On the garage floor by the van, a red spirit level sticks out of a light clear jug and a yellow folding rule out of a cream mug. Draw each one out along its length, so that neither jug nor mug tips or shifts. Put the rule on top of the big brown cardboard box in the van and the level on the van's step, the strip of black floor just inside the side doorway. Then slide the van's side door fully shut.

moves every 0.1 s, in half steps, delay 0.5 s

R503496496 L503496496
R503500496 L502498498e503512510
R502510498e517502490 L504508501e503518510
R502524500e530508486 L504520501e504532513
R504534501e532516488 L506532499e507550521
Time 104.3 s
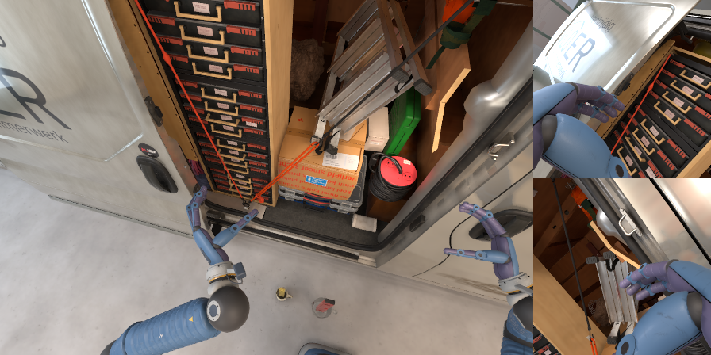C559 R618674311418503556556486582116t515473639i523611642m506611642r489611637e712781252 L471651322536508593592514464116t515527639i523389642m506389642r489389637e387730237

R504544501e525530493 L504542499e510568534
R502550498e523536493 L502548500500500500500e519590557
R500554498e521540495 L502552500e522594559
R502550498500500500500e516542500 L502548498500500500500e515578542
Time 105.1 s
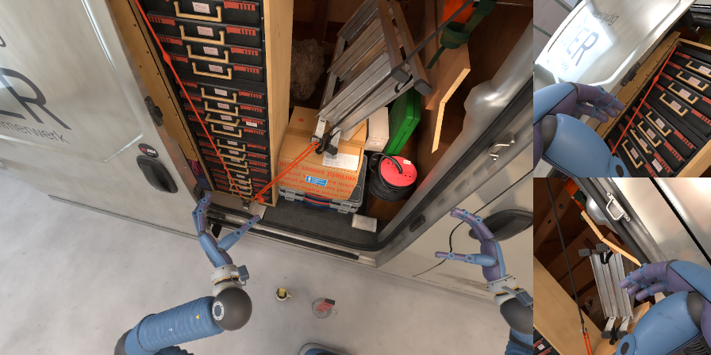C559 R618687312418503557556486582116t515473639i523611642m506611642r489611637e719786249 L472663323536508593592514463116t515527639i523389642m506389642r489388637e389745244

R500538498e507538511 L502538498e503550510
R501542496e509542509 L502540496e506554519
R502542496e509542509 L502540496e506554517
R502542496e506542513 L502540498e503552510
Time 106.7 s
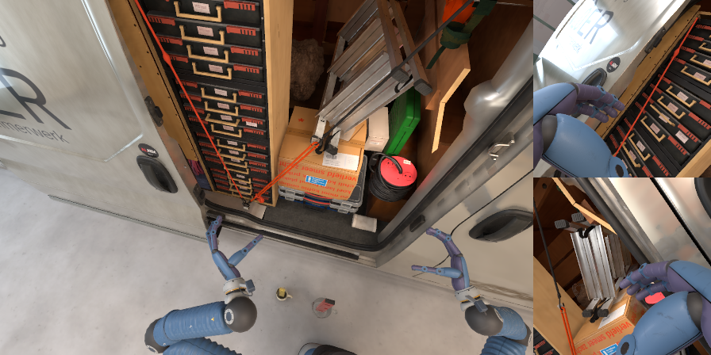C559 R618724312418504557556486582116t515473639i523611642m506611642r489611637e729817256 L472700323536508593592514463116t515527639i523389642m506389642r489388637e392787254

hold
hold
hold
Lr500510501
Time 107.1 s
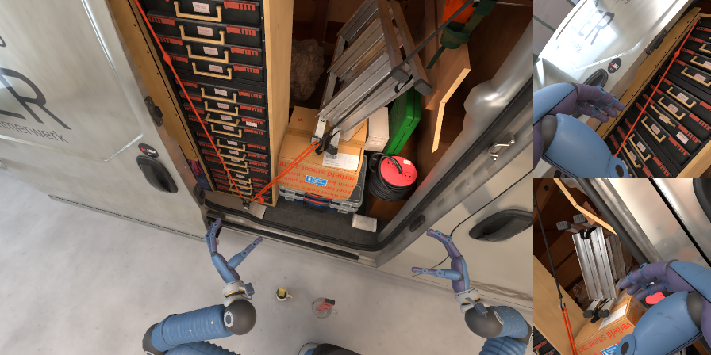C559 R618724311418503557556485582116t515473639i523611642m506611642r489611637e730816258 L471700322536507593592514464116t515527639i523389642m506389642r489388637e391788250

Lr499546493
L502498498i501500500r500570467
Lr502564441
Lr502533447
Lr502509471
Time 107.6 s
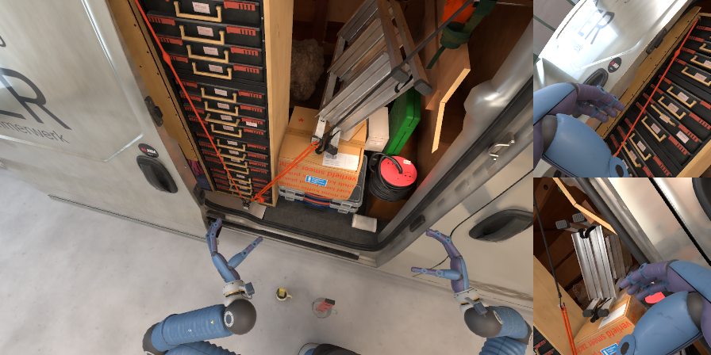C559 R618724311418503557556486582116t515473639i523611642m506611642r489611637e730817257 L471701322536508593592514463116t515527639i523389642m506389642r489389637e391788250

hold
Lr500500494
R503488494500500498500 L497504506t500497501i500503500m500503500
R503472490501498494500 L492516519500504500500t500494502i500507500m500507500e527564569
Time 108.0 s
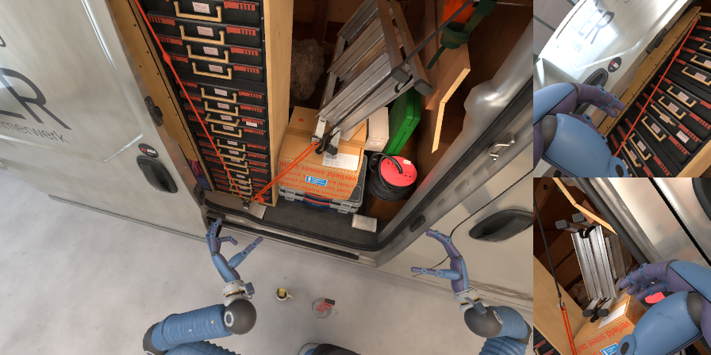C559 R618724311418503557556486582116t515473639i523611642m506611642r489611637e730817257 L471701322536508593592514463116t515527639i524389642m506389642r490466592e391788250

R504456482501500492500 L488530539498506498500t500491502i500510500m500510500
R507446475501500490500 L486544553494506495500t500489502i500511500m500511500
R508438463501502488500 L487552561492504497500t500490503i500510500m500511500
R509432453503502488500 L489560563492502497500t500490502i500510500m500511500
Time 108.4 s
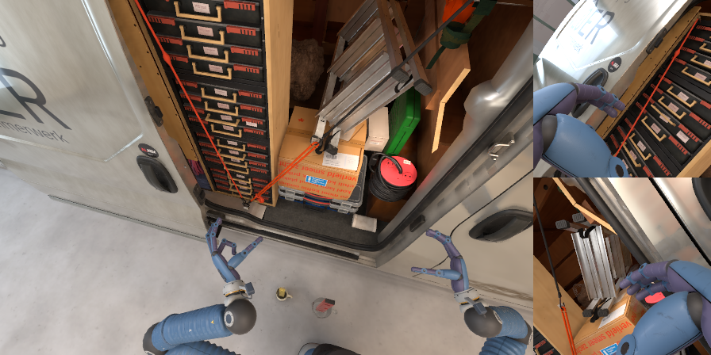C559 R618724311418503557556486582116t515473639i523611642m506611642r489611637e730817257 L471701322536508593592514464116t515527639i524389642m506389642r491469573e391788250

R508430447505504488500 L491570569492502497500t500489500i500510500m500511500
R508430441507504487500 L494580572492500497500t500489499i500511500m500510500
R507430436509506487500 L496588574492498497500t500495500i500502500m500502500r500500499
R505430430511506487500 L496594572490496497500t500507500i500501500m500501500e534594506
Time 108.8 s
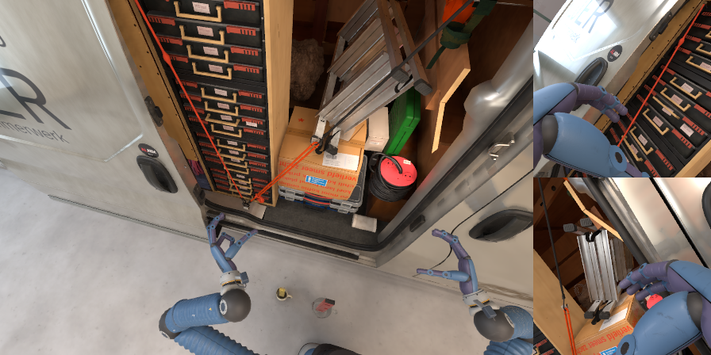C559 R618716308418508556554482582116t515473639i523611642m506611642r489611637e731808258 L469709331539509591591511460101t515517641i524402642m506401642r491469571e397803265

R506434428511506489500 L498602570490496499500t500504497i500502500m500502500e531594495
R506436426511506489500 L501606564492496499500t500498497e532594487
R506442430511506489500 L505614563492496499500t500491500e534596482
R506444430513508489500 L506616559492494499500t500490502i499505499m500505499r500499499e533592475
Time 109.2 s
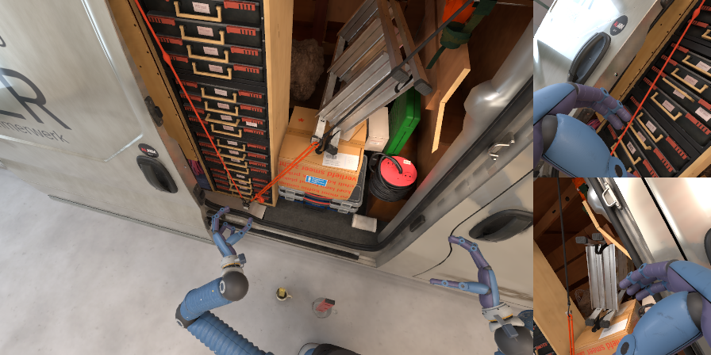C559 R620702297420513559555473579116t515473639i523611642m506611642r489612637e734792256 L467725346541514590591507458073t515503643i524415642m506415642r491469571e405822275

R505448434511506491500 L506620553494494499500t500501500i500501500m500501500r500500501e534592467
R504456440511506493500 L509626547494494499500t500501499r500500501e534594461
R503462450509506495500 L512628541496494502500t500498500i500500501m500499500r500500501e535590455
R503470458507504495500 L512632534496492502500t500497500i500499500m500499500e536588448
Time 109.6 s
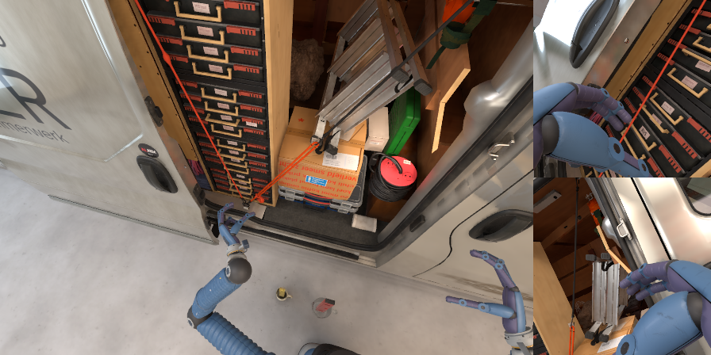C559 R621689283425515564556463574116t515473639i523611642m506611642r489612637e735776252 L466747361539519590591503460075t515506642i524416642m506416642r491469570e412842275

R503480470504502496500 L516634524496492502500e537586440
L516634516498494502500e537584434
R503496494 L517636510498494502500e538582426
L518638502498494502500e541578422
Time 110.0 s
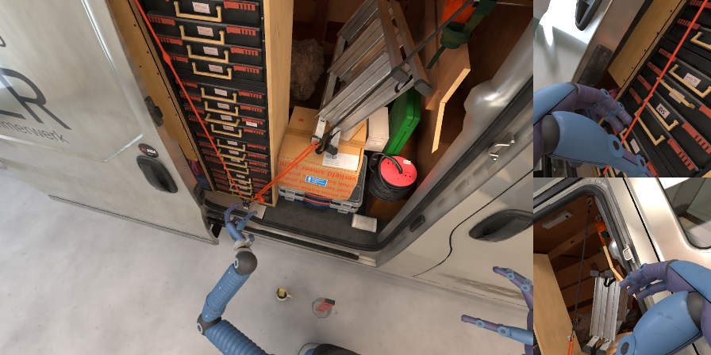C559 R622679271429514569557454568116t515473639i523611642m506611642r489612637e735763248 L467774372536523591593501463070t515503642i524418642m506418642r491469571e419861268

L519634492500494502500e543574414
L522638482500494502500e546572406
L525636475500496502500e549566403
L526634465498496502500e549560397
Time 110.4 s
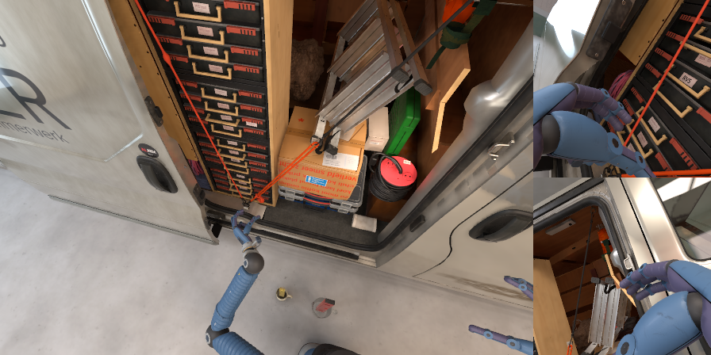C559 R622676266430514570557451566116t515473639i523611642m506611642r489612637e735758245 L470803377531526592595502468067t515499643i524417642m506417642r491468571e426878256

L525634456498496502500e552554391
L527632451e555548385
L528630443500498502500e555540381
L527628437498498502500e555532379
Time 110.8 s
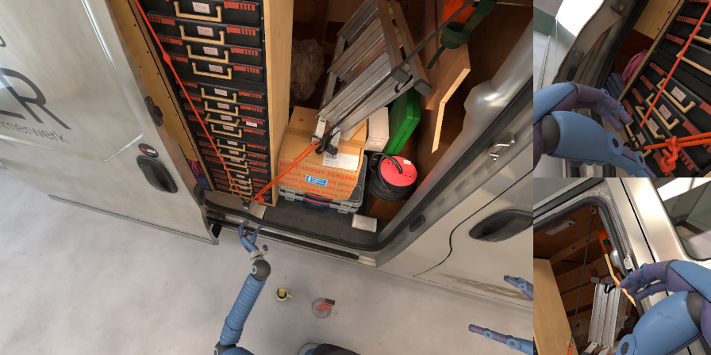C559 R622676266430514570557451566116t515473639i523611642m506611642r489612637e735758245 L474832376527527593596503472067t515499643i524417642m506417642r491468571e435894238

L528624431498498502500e557524379
R500498498 L528622427498498502500e559516380
L530620425498500502500e561510382
L528616423496500502500e561502384
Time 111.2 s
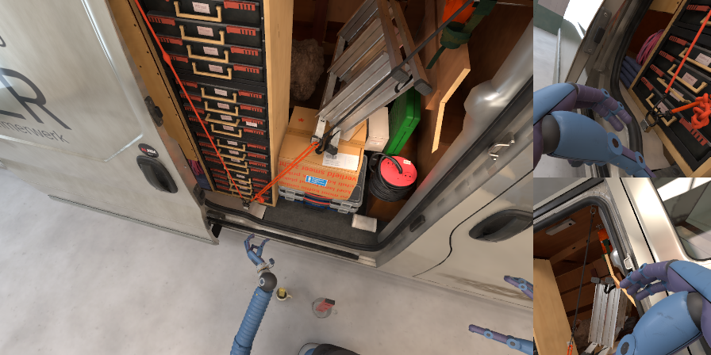C559 R622676266430514570557451566116t515473639i523611642m506611642r489612637e735758245 L479860367524528593596504474067t515499643i524417642m506417642r491468571e445905216

L527614420496500502500e560496388
L527610418496502502500e552488395
L527610418494502499500e522476410
L525606420494502499500e506470422
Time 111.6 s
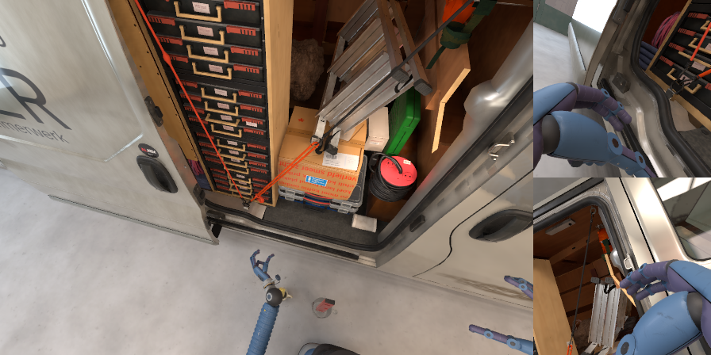C559 R622676266430514570557451566116t515473639i523611642m506611642r489612637e735758245 L485887352522530593597505475067t515499643i524417642m506417642r491468571e457910190

L524600422494502499500e520472426
L523600422494502499500e538478428
L522594428494502499500e541482436
L519590432492504501500e538482446
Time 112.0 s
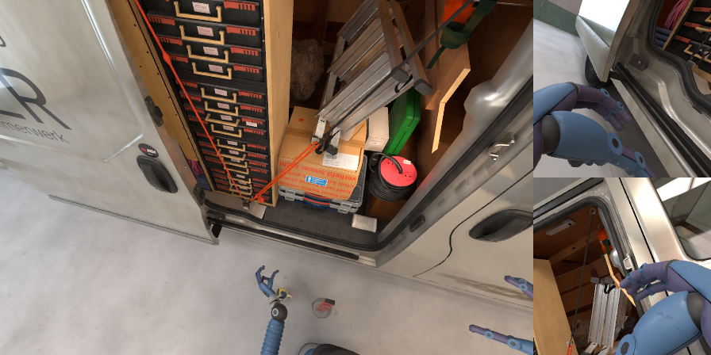C559 R623676266430514570557451566116t515473639i523611642m506611642r489612637e735758245 L491911336523533592596505474067t515499643i524417642m506417642r491468571e469909166

L517584437492504501500e533484455
L516578443494502499500e528486465
L513572453494502499500
L512564463494502499500
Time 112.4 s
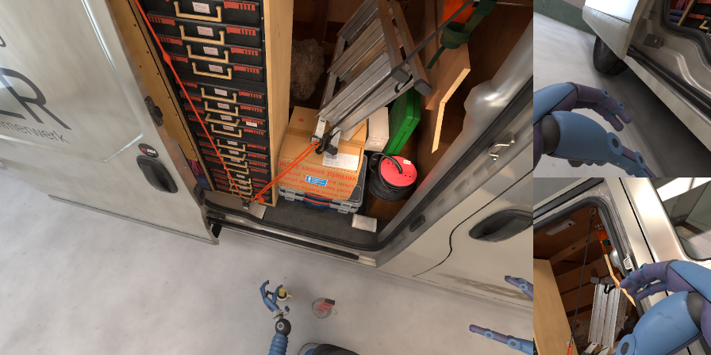C559 R623676266430514570557451566116t515473639i523611642m506611642r489612637e735758245 L496933319524536590596504473067t515499643i524417642m506417642r491468571e473904150

L507556471
L506546479496500500500e510502497
L503530488
L500512496
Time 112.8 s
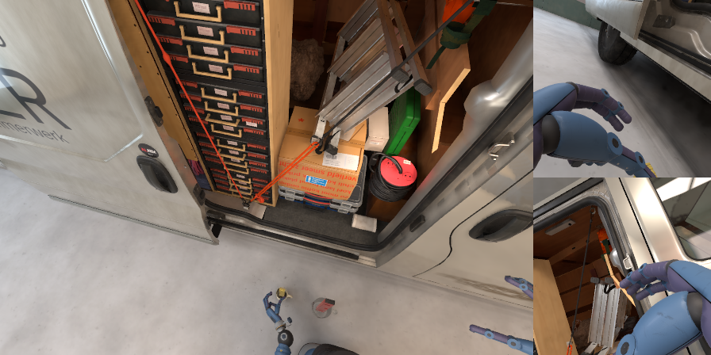C559 R623676266430514570557451566116t515473639i523611642m506611642r489612637e735758245 L500950307526541588596503471067t515499643i524417642m506417642r491468571e481900140

hold
hold
hold
hold
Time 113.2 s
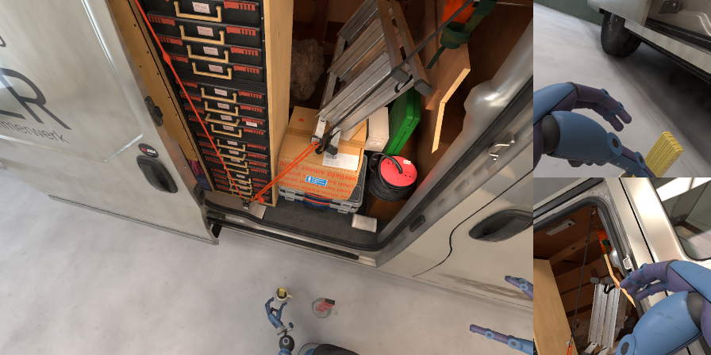C559 R623676266430514570557451566116t515473639i523611642m506611642r489612637e735758245 L502962301526543586595502470067t515499643i524417642m506417642r491468571e485900137

R494494497
L498496500
hold
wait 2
L504508517t500497500i500503500m500503500
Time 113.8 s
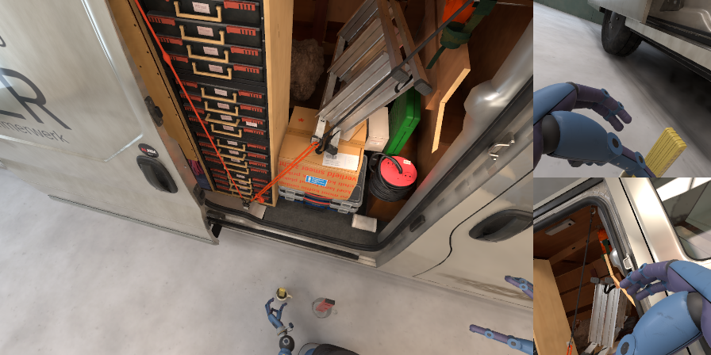C559 R623676266430514570557451566116t515473639i523611642m506611642r489612637e735758245 L502963301526543586595502470067t515499643i524417642m506417642r491468571e485900137

L510516535t500495501i500505500m500505500
L516526552i500505500
L520528560t500497501i500502500m500501500e518540560
L518528558t500491501i500504499m500503499r500500497e516538560
L515524550t500499500i500501500m500501500r501500500e512530554
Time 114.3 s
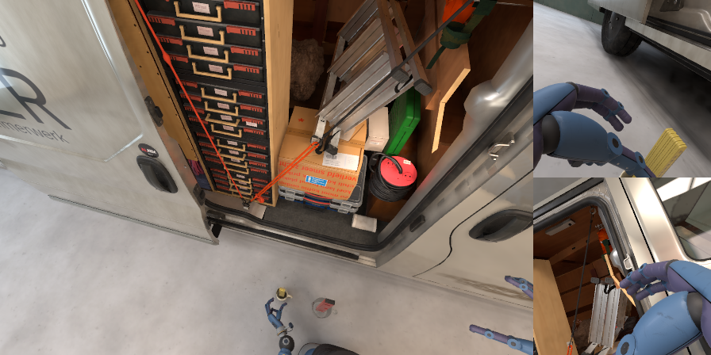C559 R623676266430514570557451566116t515473639i523611642m506611642r489612637e735758246 L501962301526544586595502470067t515499643i524417642m506417642r491468571e484900137

L510518535t500496501i500503500m500504500r500500499e510522539
L508510523t500505499i500499501m500500501r500500501e507514527
L503506510i500499500r500500501e504508515
R496496498 Le501502506
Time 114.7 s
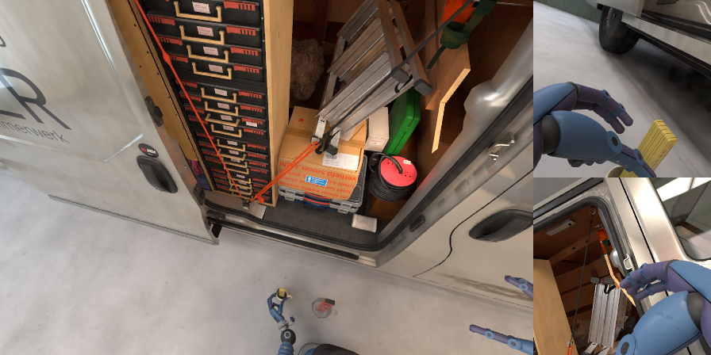C559 R623676266430514570557451566116t515473639i523611642m506611642r489612637e735758246 L504967311526543586595502470058t515495644i524422642m506422642r491468571e488906146

hold
Lt500498500i500502500m500502500
Lt500495500i500505500m500505499
hold
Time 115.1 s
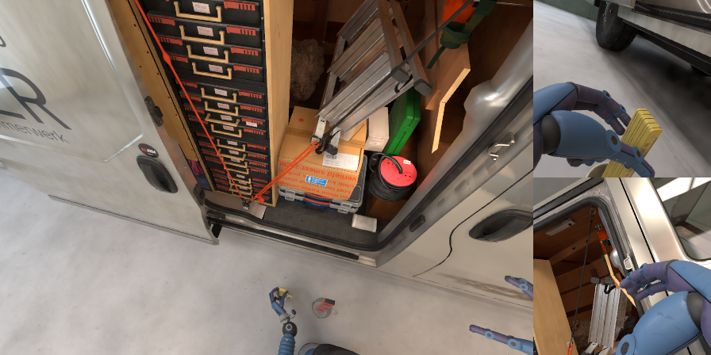C559 R622676266430514570557451566116t515473639i523611642m506611642r489612637e735758246 L507972319526543586595502470051t515491645i524425642m506425642r491468570e490911154

L500496500t499495500i500505500m500505500
Lt499495500i500505500m500504500
Lt500495500m501504500
Lt501500500i500501500m501505500
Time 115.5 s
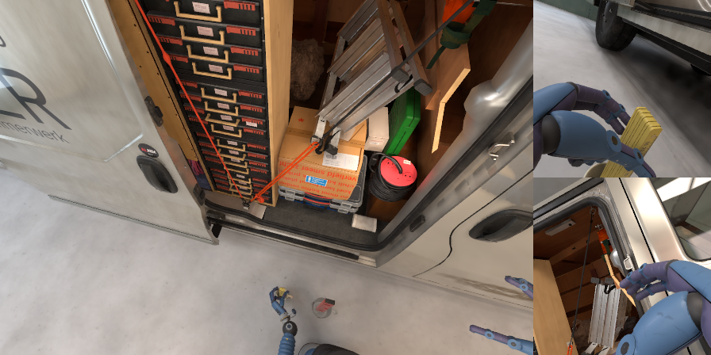C559 R622676266430514570557451566116t515473639i523611642m506611642r489612637e735758246 L507972319526543586595502470055t515494644i524423642m506424642r492468571e490911155

Lt500494501i499503499m500503499r500500499
Lt501480501i499509498m499508497r500500497
Lt501466499i498515496m499513494r500500496
L500496500t502465498i498516495m499515494r500500496
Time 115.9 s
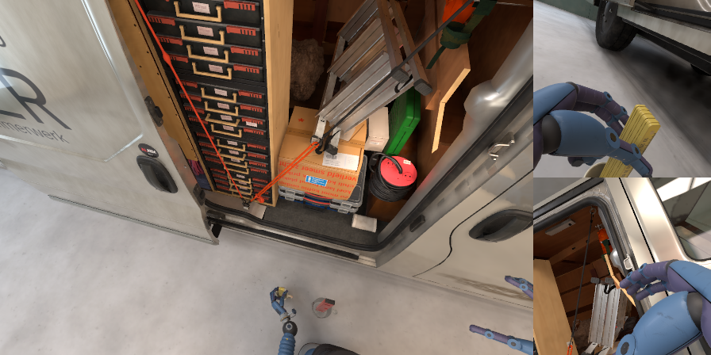C559 R622676266430514570557451566116t515473639i523611642m506611642r489612637e735758246 L507972319526544586595502470041t515486644i524430642m506430642r492468571e490911155

L500486500t502467497i498519494m500518493r500500496
L500468500m500519492r500499496
L498442500t503470497i498520494r500499496e489492489
L498422498m499520492r500499497e481490486
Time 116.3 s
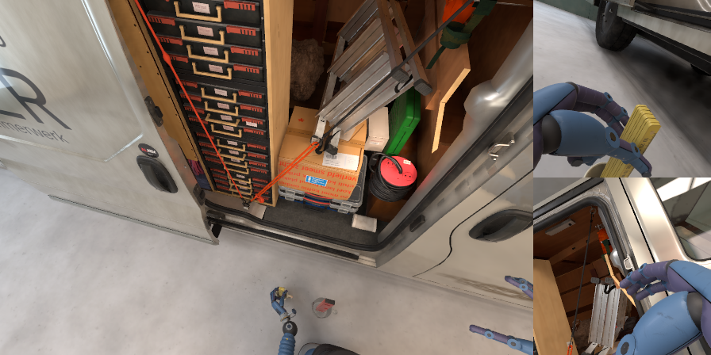C559 R622676266430514570557451566116t515473639i523611642m506611642r489612637e735758246 L507972319526543586595502470037t515483645i523431642m506431642r492468570e490911155

L500408498r500499497e475488487
L500404500e469488493
L500412502r499499497e439486507
L498428500e413484523
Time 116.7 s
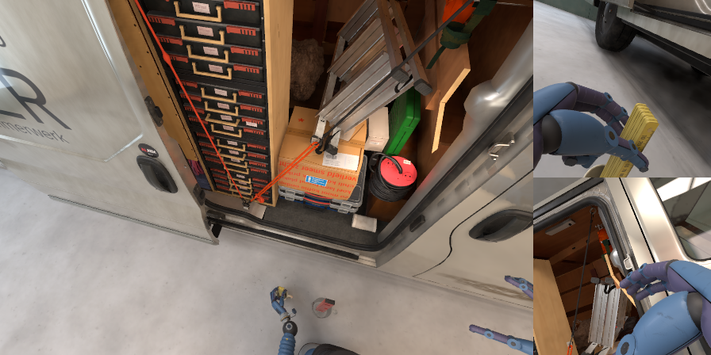C559 R622676266430514570557451566116t515473639i523611642m506611642r489612637e735758246 L507969320526543586595502470033t514478645i524430642m507430643r492468564e490911154

L498458500r500498498e433488521
L498482500e473496511
Le498500504
hold
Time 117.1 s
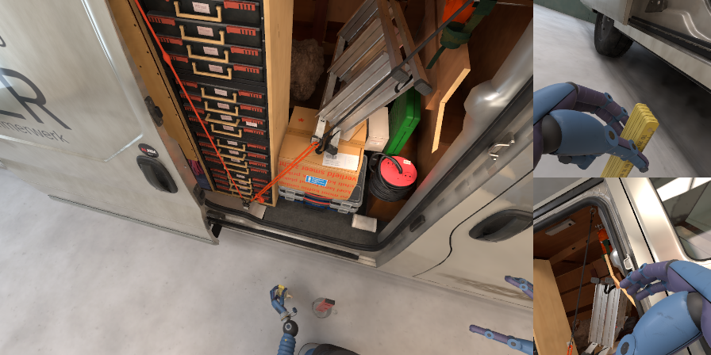C559 R622676266430514570557451566116t515473639i523611642m506611642r489612637e735758246 L507952319526544586595502470033t514478645i524430643m506431643r492467560e485908151

hold
L505476511500506502500
L512452521500512502500e457496529
L518432534500518504500e435494547
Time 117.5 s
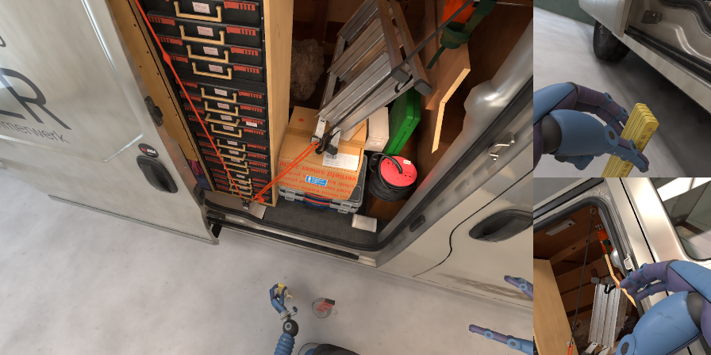C559 R622676266430514570557451566116t515473639i523611642m506611642r489612637e735758246 L507943319526544586595502470033t514478645i524430643m506431643r491465558e472905154

L522428541500522504500e425494560
L527422547501526506500e419492576
L531418550501528508500e414488589
L534412556503530508500e410482605
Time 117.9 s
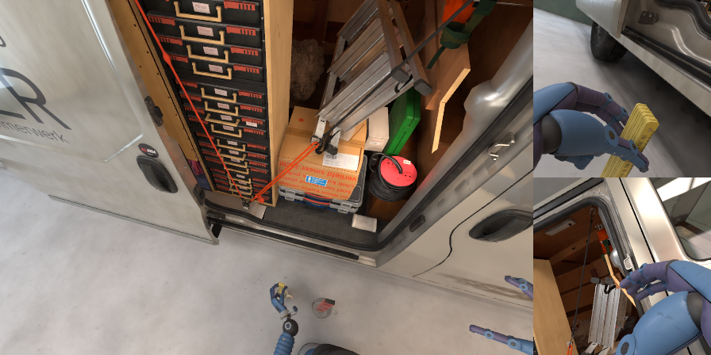C559 R622676266430514570557451566116t515473639i523611642m506611642r489612637e735758246 L508940321528544585595503468033t514478645i524430643m506431643r491465558e471905154

L538410558503530510500e409476619
L542404561503532512500e409468631
L544400561501532512500e414458642
L544396561502532514500e419448650
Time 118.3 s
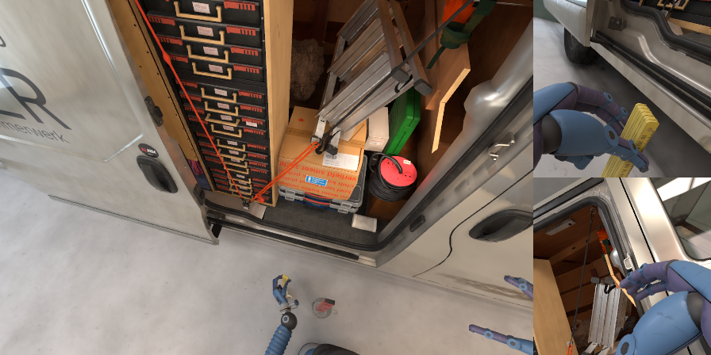C559 R622676266430514570557451566116t515473639i523611642m506611642r489612637e735758246 L514925329540545580588506453033t514478645i524430643m506431643r491465558e457904166

L546394561502532516500e427440655
L548392559502532516500e437432658
L548388557502530518500e447424657
L547388553502528518500e458418650
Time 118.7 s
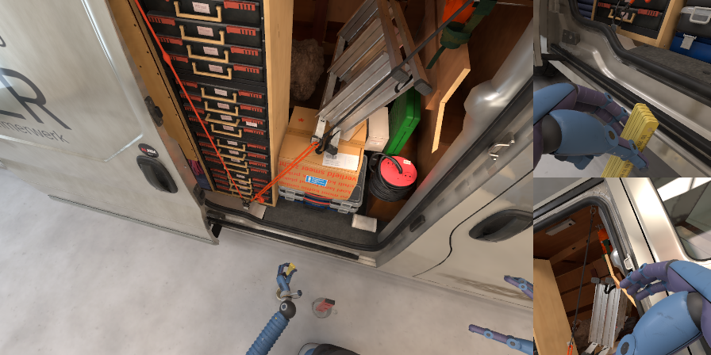C559 R622676266430514570557451566116t515473639i523611642m506611642r489612637e735758246 L523907341552548570575513435033t514478645i524430643m506431643r491465558e438899190

L545388549502526518500e471416642
L543388545502526520500e491432624
L542388541502524520500e504442613
L540388537504522521500t504470498e509440608
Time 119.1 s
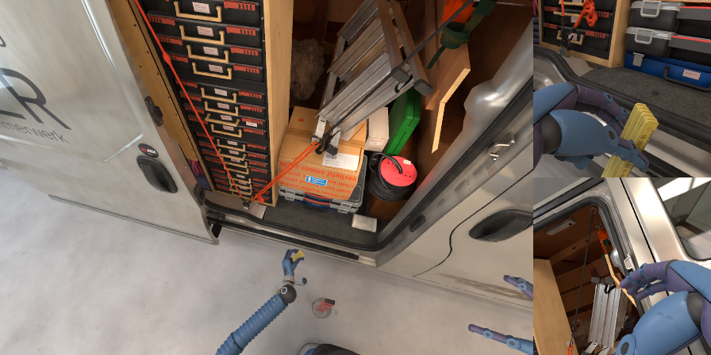C559 R622676266430514570557451566116t515473639i523611642m506611642r489612637e735758246 L533886353561554558557522421033t514478645i524430643m506431643r491465558e423888221

L539392532504520521500e511436604
L537392530502520520500e518438598
L535392528502518522500e526442595
L535390528502518522500e534446594
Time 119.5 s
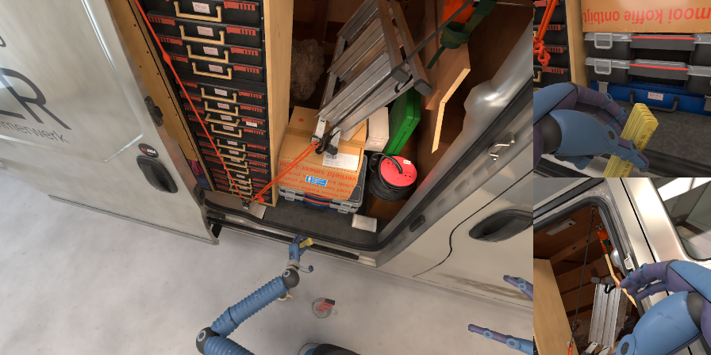C559 R622676266430514570557451566116t515473639i523611642m506611642r489612637e735757245 L542865363562562547538529412033t514478645i524430643m506431643r491465558e417872250

L535392526501518524500e542450593
L536394524501516524500e550450592
L536390522503514526500t501471497e556446593
L534388522503514528500
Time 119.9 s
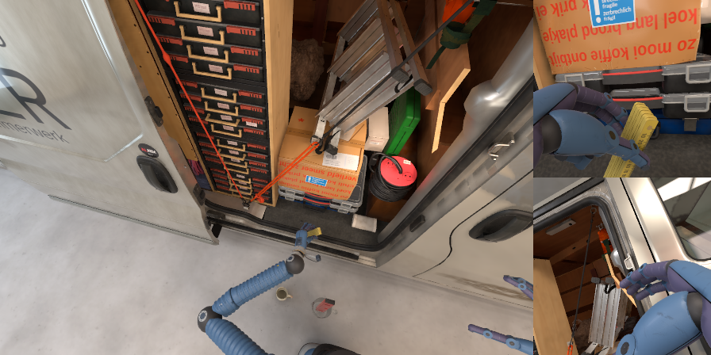C559 R622676266430514570557451566116t515473639i523611642m506611642r489612637e735757245 L550844370559571540520535408031t516477646i523430643m506431643r491465558e420859271

L534386522501514532500
L534384522498514534500
L536384522498512536500
L536386522500510538500
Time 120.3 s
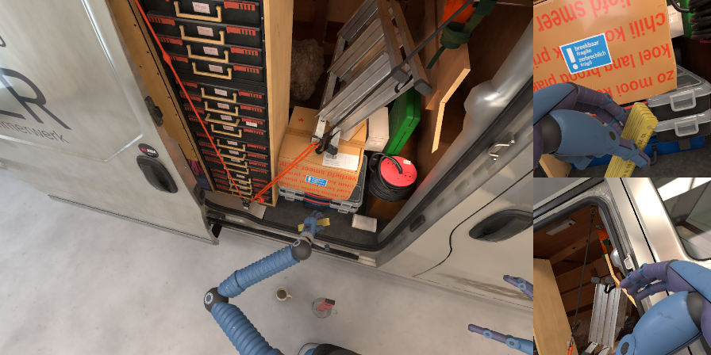C559 R622676266430514570557451566116t515473639i523611642m506611642r489612637e735757245 L557823375550580534503538407031t516477646i523430643m506431643r491465558e428847291

L534390524500510540500e587400574
L532394524500508540500e584396563
L531398526500504540500e585398553
L531406528500502540500t500471497e588402546
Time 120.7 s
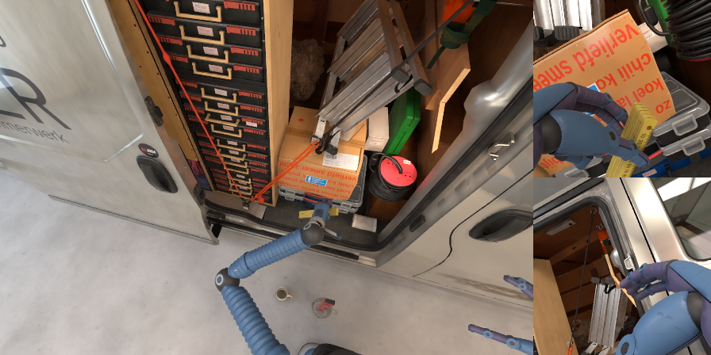C559 R622676266430514570557451566116t515473639i523611642m506611642r489612637e735757245 L563801380533590529485536408031t516477646i523430643m506431643r491465558e442834310

L531412529498502540500e586402537
L529420531498500538500e583410529
L526428535498498536500e576414520
L524436539498496534500
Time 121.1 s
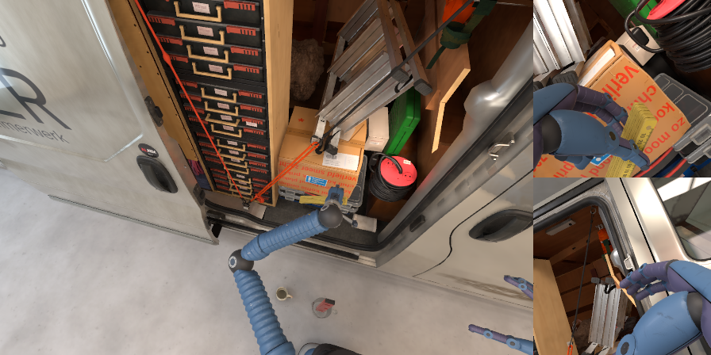C559 R622676266430514570557451566116t515473639i523611642m506611642r489612637e735757245 L568780385508596527470528409031t516477646i523430643m506431643r491465558e459813325

L521450545499494530500
L521462552499494524500
L519482564498496516500
L522500577499498508500
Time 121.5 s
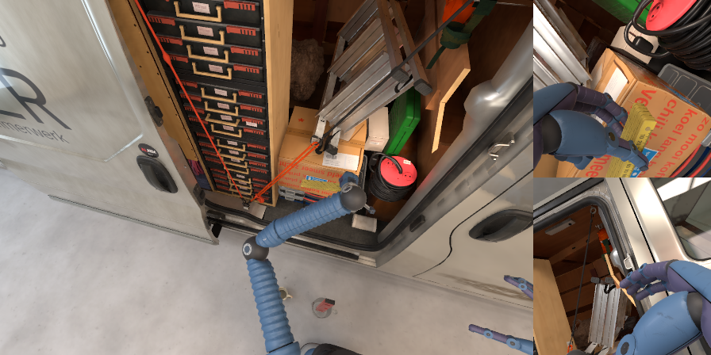C559 R622676266430514570557451566116t515473639i523611642m506611642r489612637e735757245 L573763392482595524463516409031t514477646i523430643m506431643r491465558e477792333

L520514575
L516518560e526504503
L508516539
L504508521
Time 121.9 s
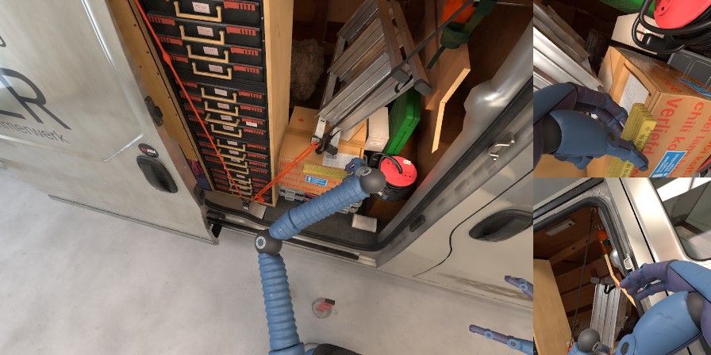C559 R622676266430514570557451566116t515473639i523611642m506611642r489612637e735757245 L577753402462590521464507407031t514477646i524430643m506431643r491465558e491777336

L501504508t503471497i498519494
hold
L498498498502500500500
L498496498
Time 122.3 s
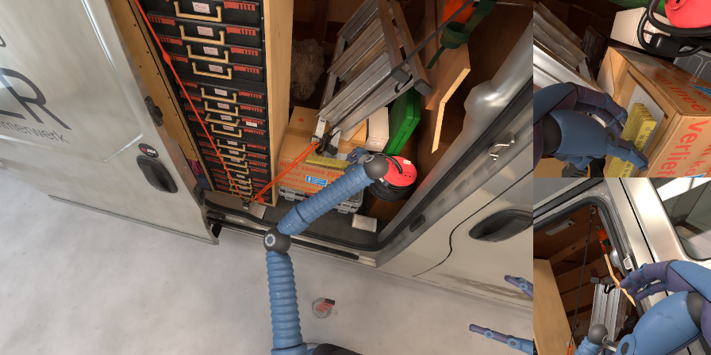C559 R623676266430514570557451566116t515473639i523611642m506611642r489612637e735757245 L581757416460589520465505407031t514477646i524430643m506431643r491465558e500774336

hold
hold
hold
L496494496
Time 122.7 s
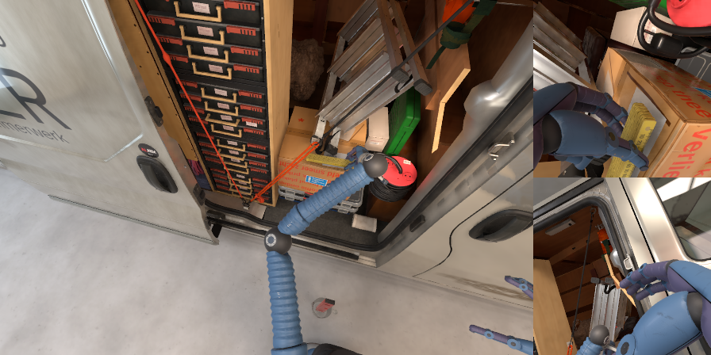C559 R622676266430514570557451566116t515473639i523611642m506611642r489612637e735757245 L581758418460589520464505407031t514477646i524430643m506431643r491465558e501775337

hold
hold
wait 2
L498500498500500498500
L496504498499500494500
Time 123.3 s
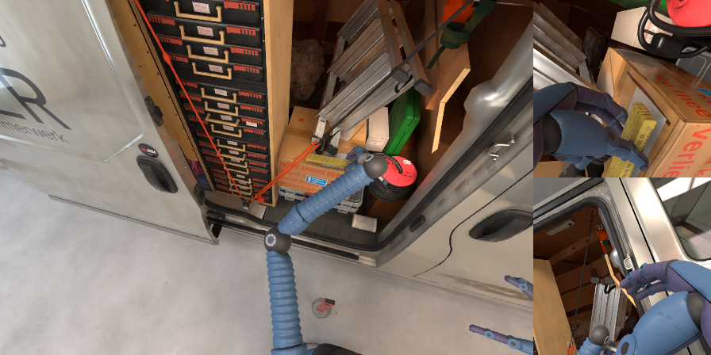C559 R622676266430514570557451566116t515473639i523611642m506611642r489612637e735757245 L581758418460589521464506407031t514477646i524430643m506431643r491465558e501775337

L496508500497500494500
L496508500499500494500
L498510498
L496508498
L498496498
hold
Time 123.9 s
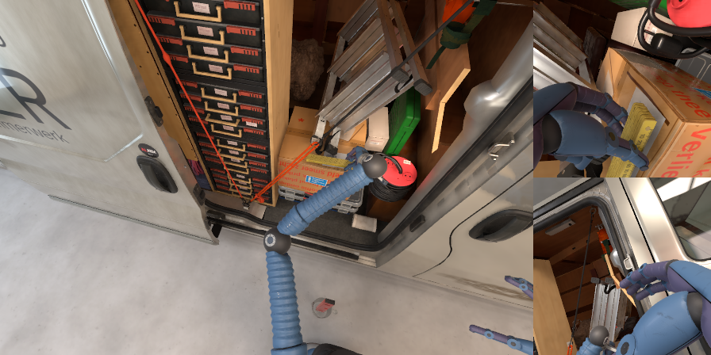C559 R622676266430514570557451566116t515473639i523611642m506611642r489612637e735757245 L581759418462590521465506407031t514477646i524430643m506431643r491465558e500776337

hold
hold
hold
L496496500
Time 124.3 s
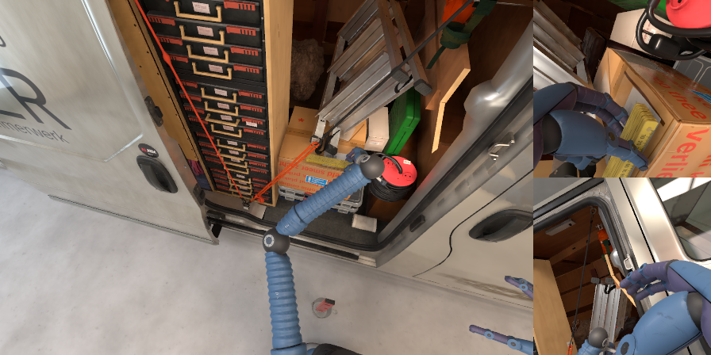C559 R622676266430514570557451566116t515473639i523611642m506611642r489612637e735757245 L581760418464591520465507407031t514476646i524430643m506431643r491465558e499778337

Lt503479498i499514496m499515494
Lt501493500i500505499m500505498
Lt499500500i500499500m500499500
Lt499500500
Lt499500500
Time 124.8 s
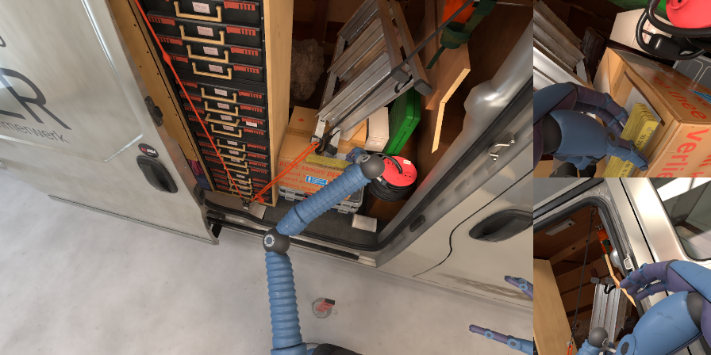C559 R622676266430514570557451566116t515473639i523611642m506611642r489612637e735757245 L581760418464591520465507407031t514477646i524430643m506431643r491465558e499778337

Lt500501500i500500499m500500499
Lt500502500i500498499m500498499
Lt500504501i500496500m500496500
Lt500504500
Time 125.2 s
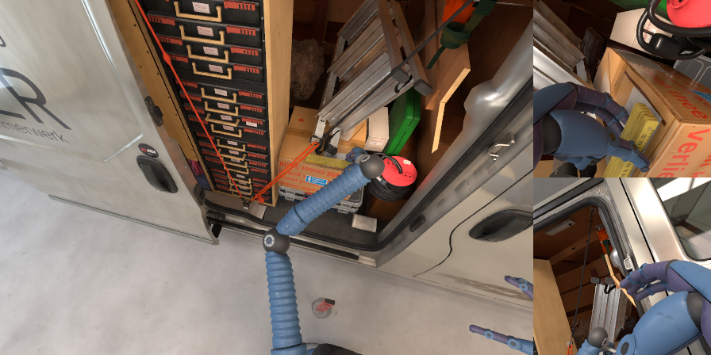C559 R622676266430514570557451566116t515473639i523611642m506611642r489612637e735757245 L581760418464591520465507407035t515479646i524428643m506429644r491465558e499777337

Lt500504500i500499500
L498496498i500501500
L498484498
L496468496
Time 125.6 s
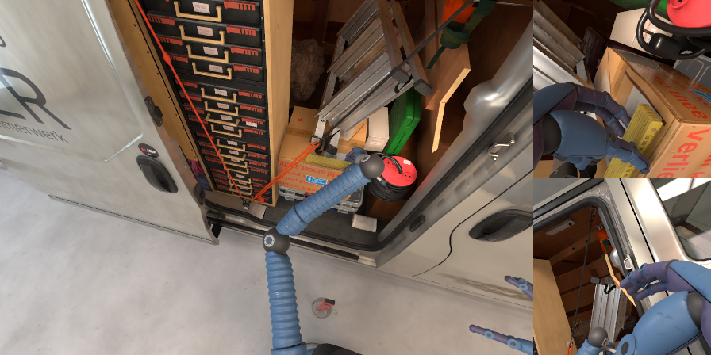C559 R622676266430514570557451566116t515473639i523611642m506611642r489612637e735757245 L581760418464591520465507407038t514480646i524427642m506427643r491465558e499777337

L495452487t500502500i500501500m500501500r500501503
L493446475t501503499m500502499r500502506
L485446450t501504499i500501500r500502506
L476456427t501507498i500498499m500498499r500501507
